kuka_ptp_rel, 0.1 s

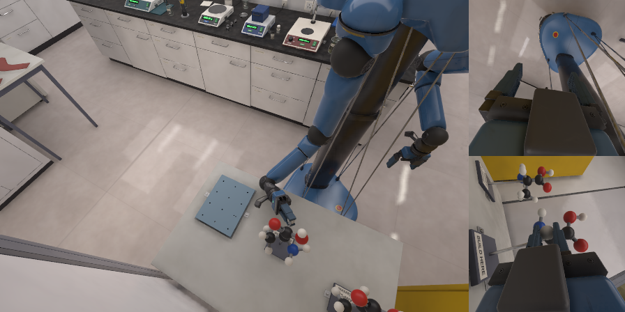R joints 52 -7 68 113 -90 141, 422 -317 143, 84 43 34, -36 -3 93, 25. L joints -1 -60 135 0 -75 1, 81 216 63, 0 0 -100, 0 -100 0, 94. Torso joints 804. Base. Camera 677 -455 1002, -52 -12 -84, -12 99 -6

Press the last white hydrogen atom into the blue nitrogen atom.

R: PTP_REL {A1 -0.70, A2 -0.01, A3 0.03, A4 0.85, A5 0.67, A6 -0.10}
R: GRIP(0.4)
L: PTP_REL {A1 0.26, A2 -0.04, A3 -0.01, A4 -0.04, A5 0.07, A6 -0.25}
